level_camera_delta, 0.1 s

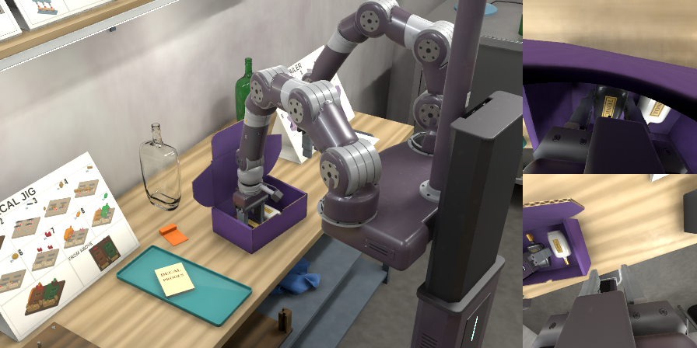R 145 922 1597, 0 100 0, 68 0 73, 41. L -39 1080 1442, 0 100 0, 68 1 73, 54. Base. Camera 1882, 0 53 85, 100 1 0

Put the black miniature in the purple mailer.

R500500500 L501500499500500500513 B500500500
